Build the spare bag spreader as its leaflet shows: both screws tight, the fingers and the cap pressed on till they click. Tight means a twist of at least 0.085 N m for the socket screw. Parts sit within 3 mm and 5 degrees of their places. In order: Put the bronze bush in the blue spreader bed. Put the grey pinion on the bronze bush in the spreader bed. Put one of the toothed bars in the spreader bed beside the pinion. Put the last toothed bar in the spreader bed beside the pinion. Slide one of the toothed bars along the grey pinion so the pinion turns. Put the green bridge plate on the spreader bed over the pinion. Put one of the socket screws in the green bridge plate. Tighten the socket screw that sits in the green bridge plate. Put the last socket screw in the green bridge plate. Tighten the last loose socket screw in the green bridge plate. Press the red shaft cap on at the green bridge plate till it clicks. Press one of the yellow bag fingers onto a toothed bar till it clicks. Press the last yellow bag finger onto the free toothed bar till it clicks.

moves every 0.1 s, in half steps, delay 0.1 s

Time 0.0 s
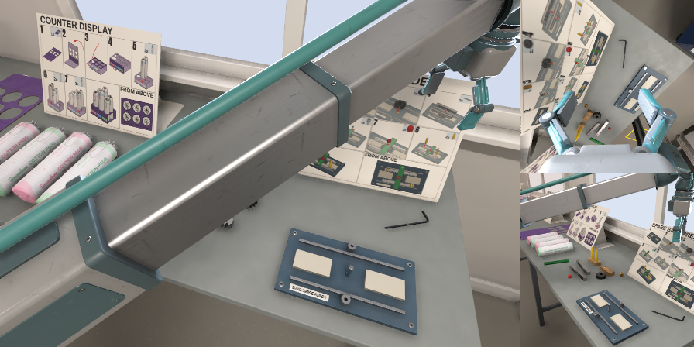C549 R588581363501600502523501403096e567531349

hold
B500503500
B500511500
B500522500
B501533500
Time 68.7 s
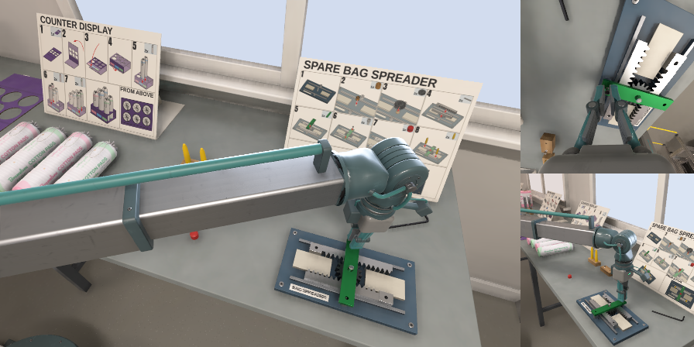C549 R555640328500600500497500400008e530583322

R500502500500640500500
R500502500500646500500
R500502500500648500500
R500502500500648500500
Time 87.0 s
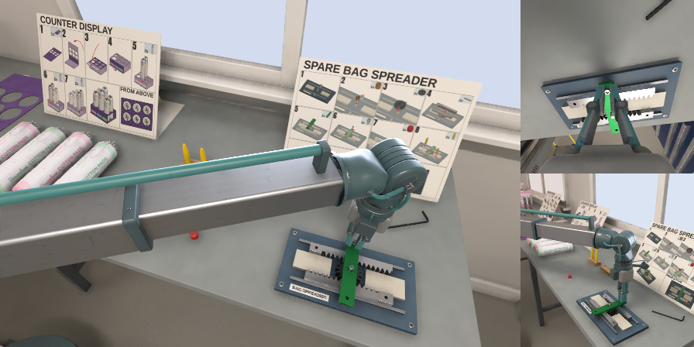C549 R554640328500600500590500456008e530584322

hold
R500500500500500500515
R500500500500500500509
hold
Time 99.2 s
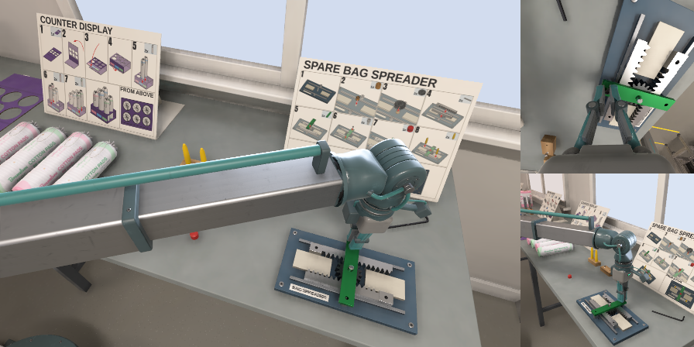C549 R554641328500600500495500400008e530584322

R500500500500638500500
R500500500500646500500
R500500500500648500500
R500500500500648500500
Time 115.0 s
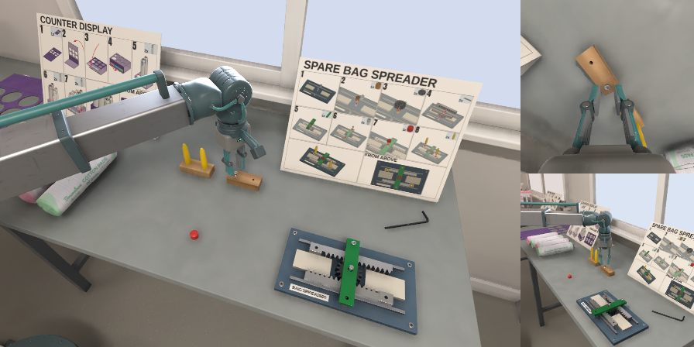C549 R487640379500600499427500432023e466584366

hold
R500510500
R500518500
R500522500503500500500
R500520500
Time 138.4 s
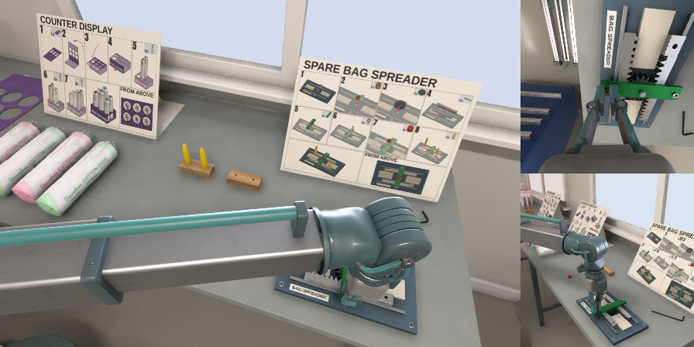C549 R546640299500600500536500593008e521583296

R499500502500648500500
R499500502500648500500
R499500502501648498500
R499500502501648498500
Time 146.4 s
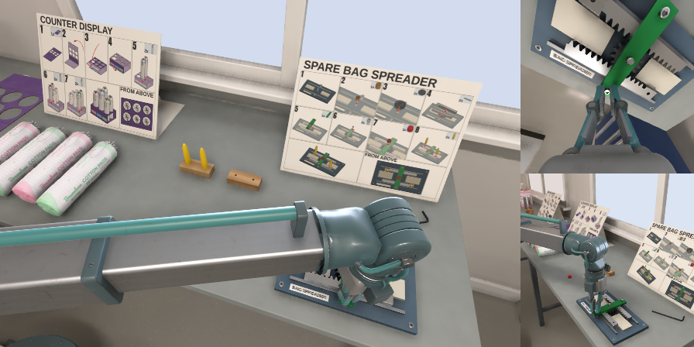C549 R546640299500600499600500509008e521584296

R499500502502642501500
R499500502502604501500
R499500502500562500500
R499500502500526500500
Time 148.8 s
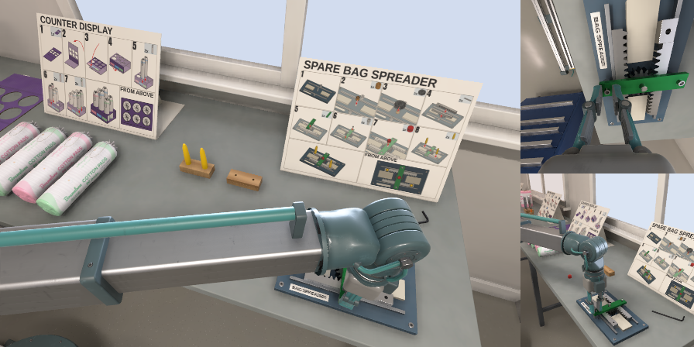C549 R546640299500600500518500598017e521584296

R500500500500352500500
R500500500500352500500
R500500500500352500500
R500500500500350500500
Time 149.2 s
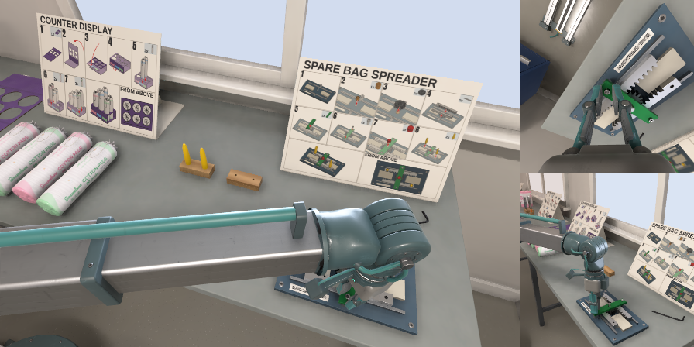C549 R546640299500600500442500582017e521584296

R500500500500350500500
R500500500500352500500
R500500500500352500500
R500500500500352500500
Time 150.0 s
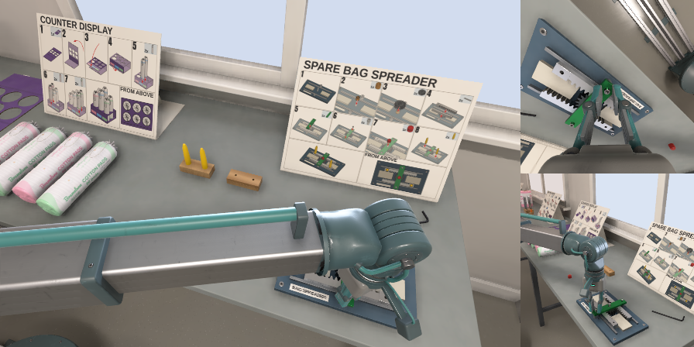C549 R546640299500600500421500439017e521584296

R500500500500352500500
R500500500500358500500
R500500500500396500500
R500500500500438500500
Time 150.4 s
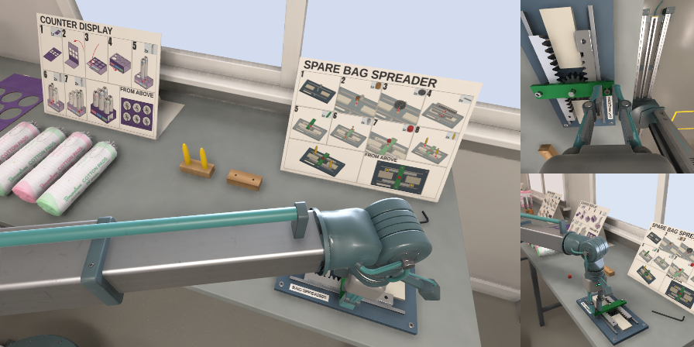C549 R546640299500600500484500401017e521584296

hold
hold
hold
R500500500500500500483
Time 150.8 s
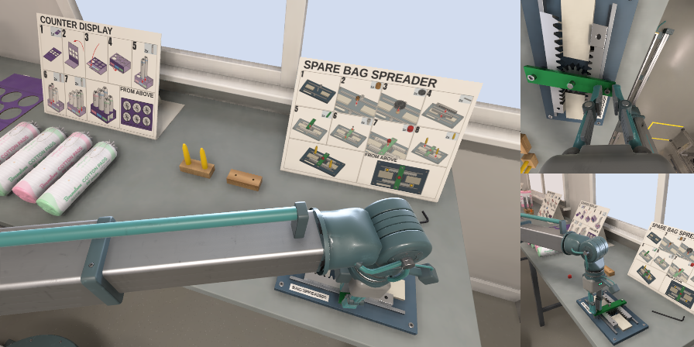C549 R546640299500600500496500400017e521584296

hold
hold
hold
hold
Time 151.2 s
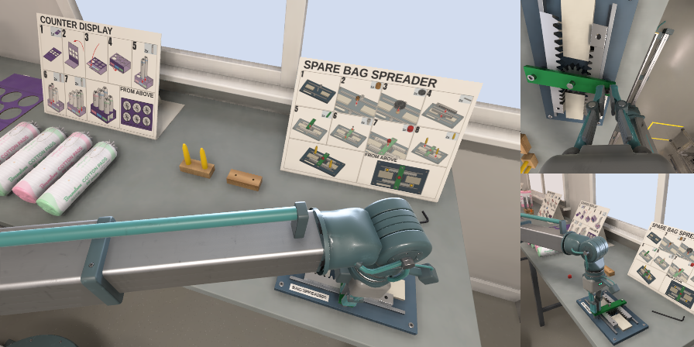C549 R546640299500600500496500400008e521584296

hold
R500500500500508500500
R500500500500546500500
R500500500500588500500
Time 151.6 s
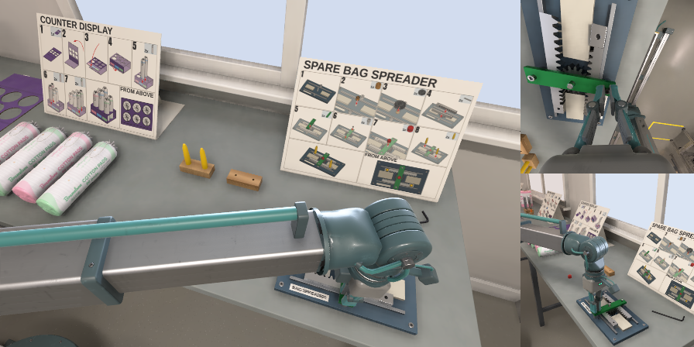C549 R546640299500600500490500401008e521584296

R500500500500622500500
R500500500500640500500
R500500500500646500500
R500500500500648500500
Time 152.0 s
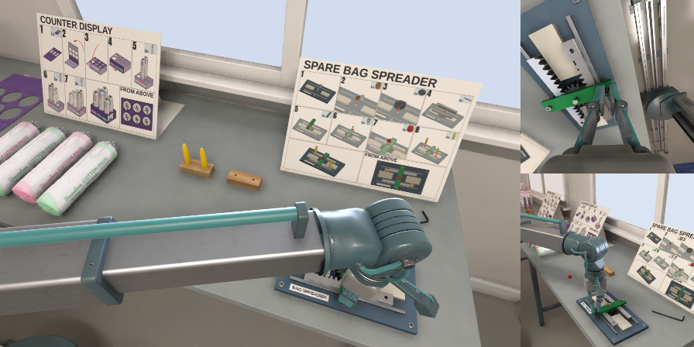C549 R546641299500600500428500430008e521584296

R500500500500648500500
R500500500500648500500
R500500500500648500500
R500500500500648500500
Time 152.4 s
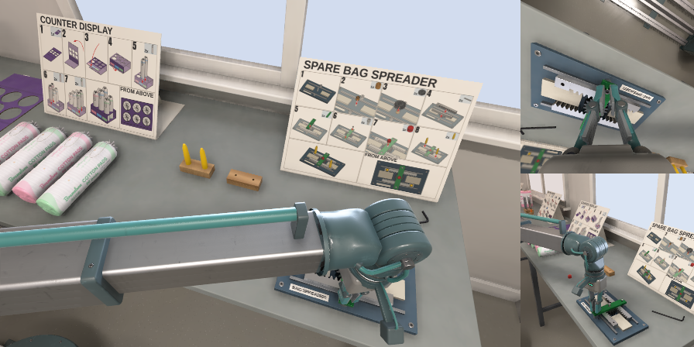C549 R546641299500600500400500503008e521584296

R500500500500648500500
R500500500500648500500
R500500500500648500500
R500500500500648500500
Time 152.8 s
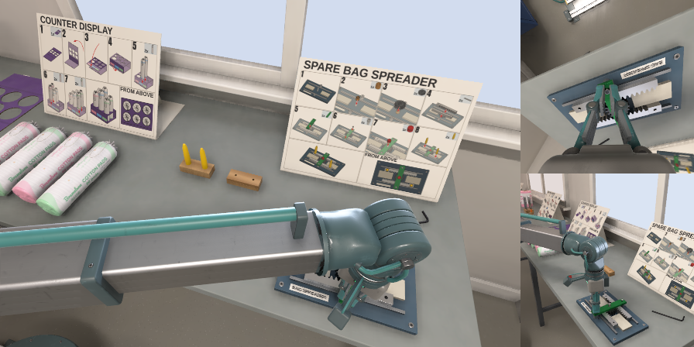C549 R546641299500600500433500574008e521584296

R499500502500648500500
R499500502500650500500
R499500502500650500500
R499500502500648500500
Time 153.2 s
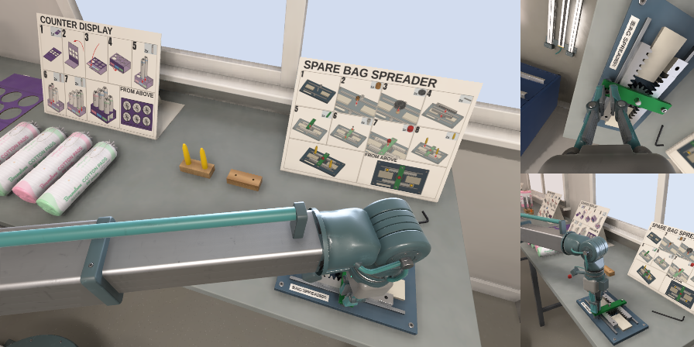C549 R546641299500600500507500600008e521584296

R499500502500648500500
R499500502500648500500
R499500502502648501500
R499500502502648501500
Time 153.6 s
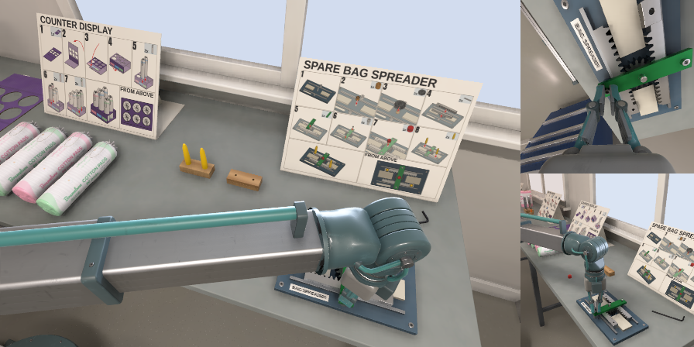C549 R546641299500600499577500564008e521584296

R499500502500648500500
R499500502500650500500
R499500502500650500500
R499500502501642498500
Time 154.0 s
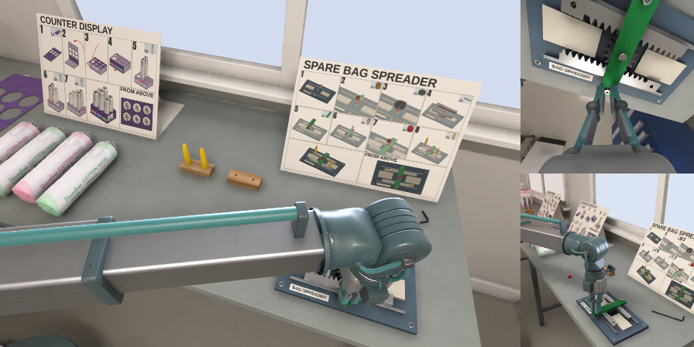C549 R546641299500600499599500489008e521584296

R499500502501604498500
hold
hold
R499500502500508500500
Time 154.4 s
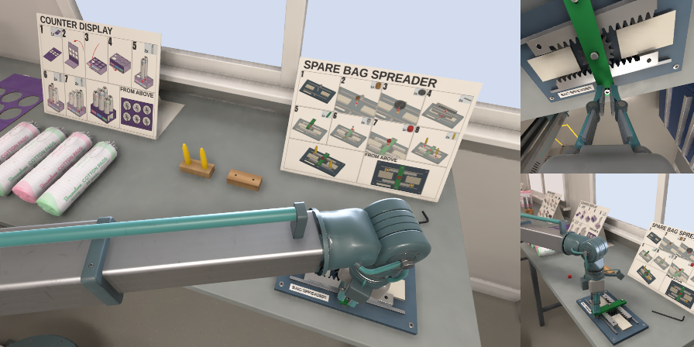C549 R546641299500600500585500447008e521584296

hold
hold
R499500502500500500515
R499500502500500500509
hold
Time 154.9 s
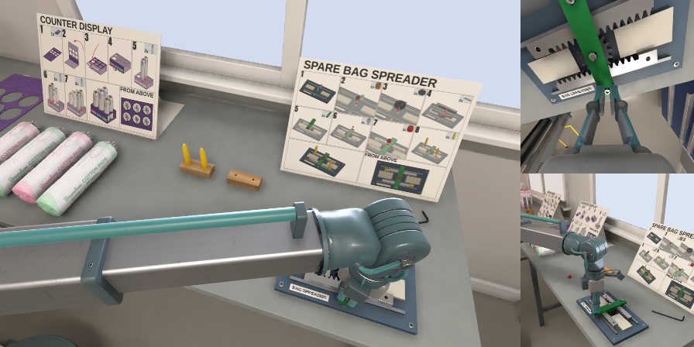C549 R546641299500600500584500446008e521584296

hold
R501500498500492500500
R501500498500454500500
R501500498500412500500
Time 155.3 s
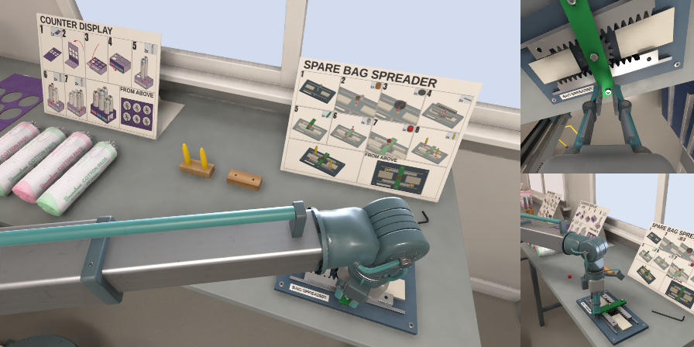C549 R545641299500600500585500447017e521584296

R500500500500376500500
R500500500500360500500
R500500500500354500500
R502500501500352500500
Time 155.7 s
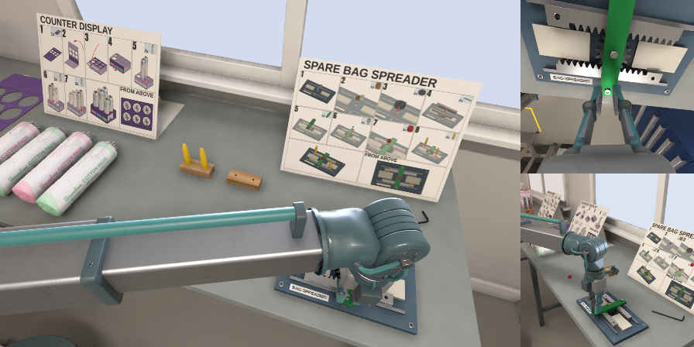C549 R546641299500600500600500508017e521584296

R500500500499352502500
R500500500499352502500
R500500500500352500500
R500500500500352500500
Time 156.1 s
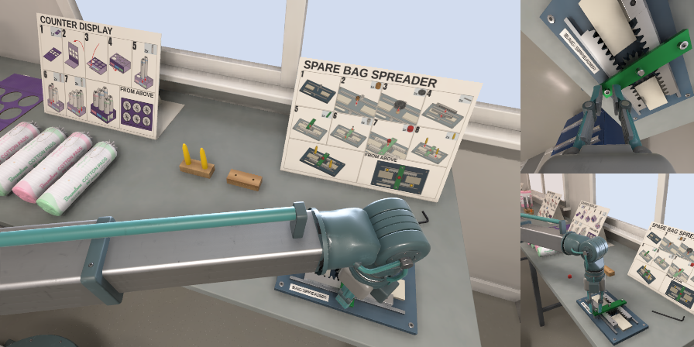C549 R546641299500600500563500577017e521584296

R500500500500352500500
R500500500500352500500
R500500500500352500500
R500500500500352500500
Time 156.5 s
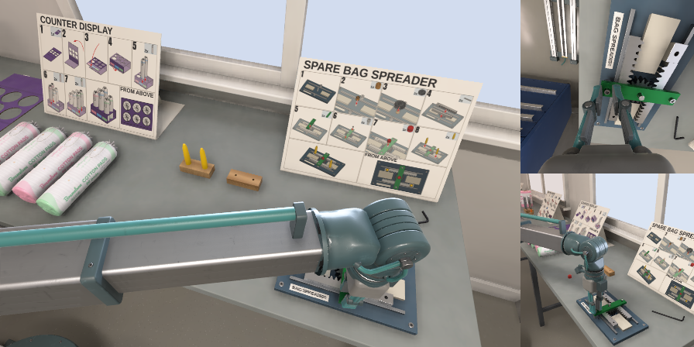C549 R546641299500600500488500599017e521584296

R500500500500352500500
R500500500500352500500
R500500500500352500500
R500500500500350500500
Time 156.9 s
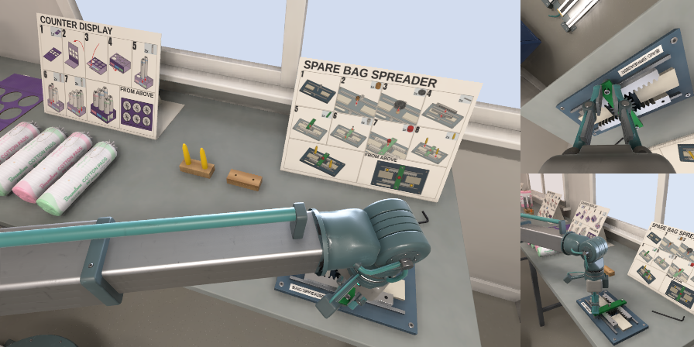C549 R546641299500600500420500561017e521584296

R500500500500350500500
R500500500500352500500
R500500500500352500500
R500500500500352500500
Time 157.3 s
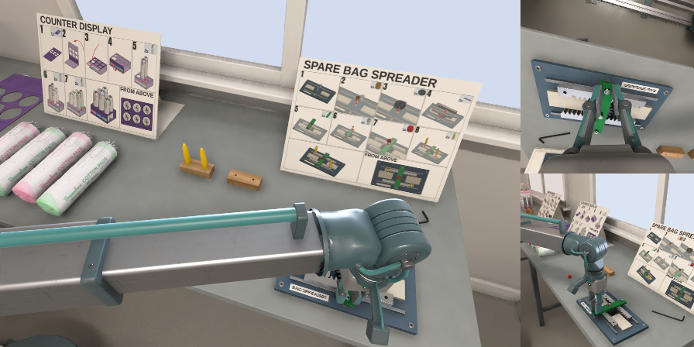C549 R546641299500600500401500484017e521584296

R500500500500352500500
R500500500500352500500
R500500500500352500500
R500500500500358500500
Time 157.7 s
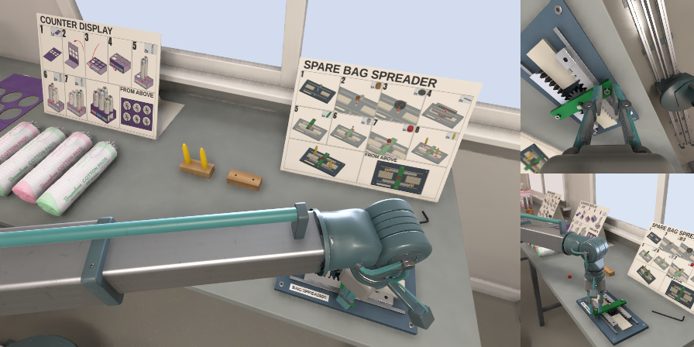C549 R546641299500600500443500418017e521584296

R500500500500396500500
R500500500500440500500
hold
hold
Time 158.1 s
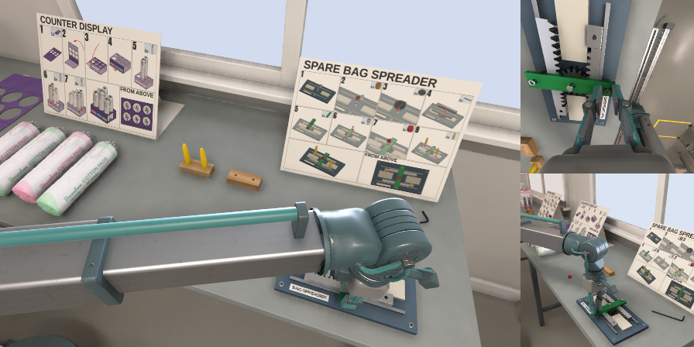C549 R546641299499600500493500400017e521584296

hold
R500500500501498498483
hold
R500500500500500500500
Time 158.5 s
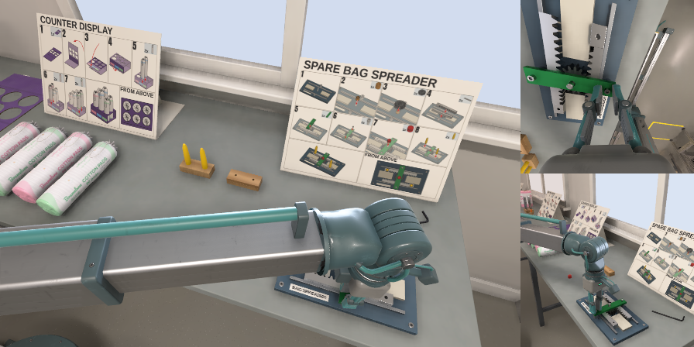C549 R546641299500600500495500400017e521584296

hold
hold
hold
R500500500500508500500
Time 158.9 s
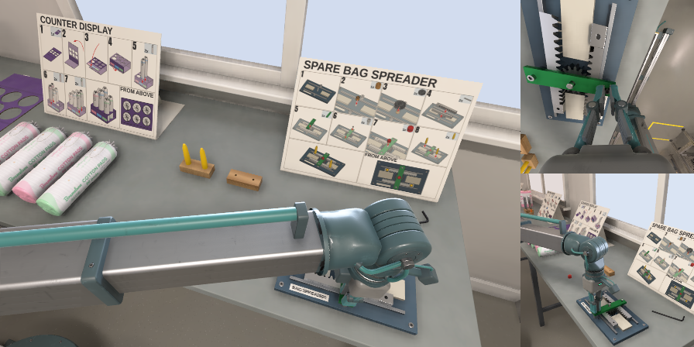C549 R546641299500600500495500400008e521584296

R500500500500542500500
R500500500500584500500
R500500500500618500500
R500500500500634500500
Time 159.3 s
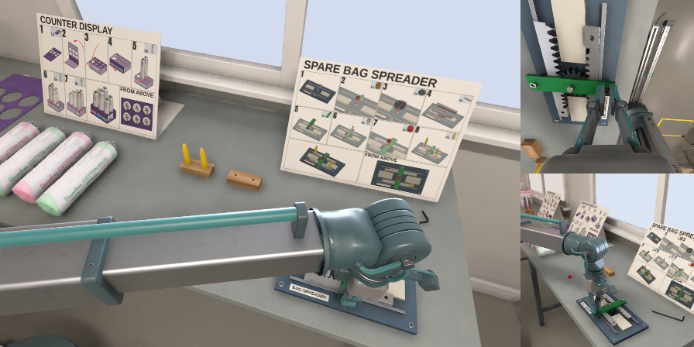C549 R546641299500600500470500405008e521584296

R500500500500640500500
R500500500500642500500
R500500500500642500500
R500500500500642500500
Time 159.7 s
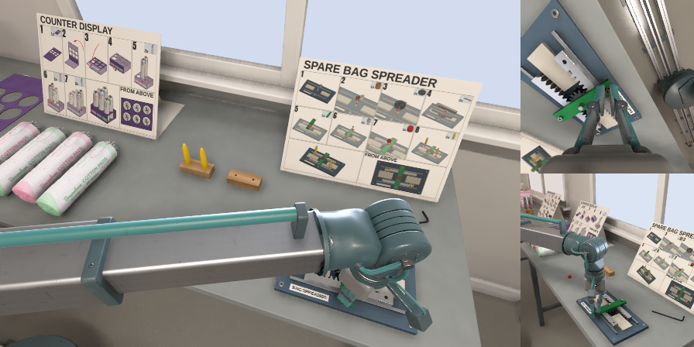C549 R546641299500600500413500451008e521584296

R500500500500642500500
R500500500500644500500
R500500500500644500500
R500500500500644500500
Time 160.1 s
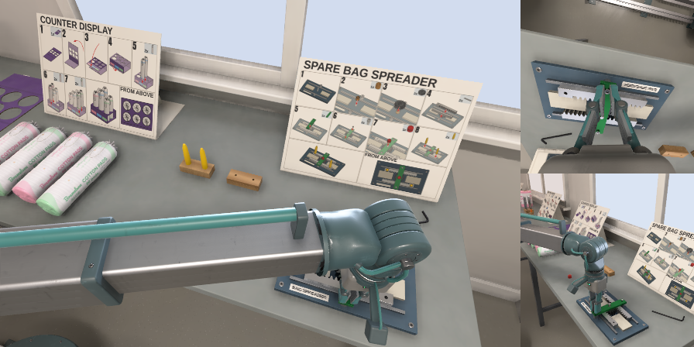C549 R546641299500600500403500526008e521584296

R500500500500642500500
R500500500500642500500
R500500500500642500500
R499500502500644500500
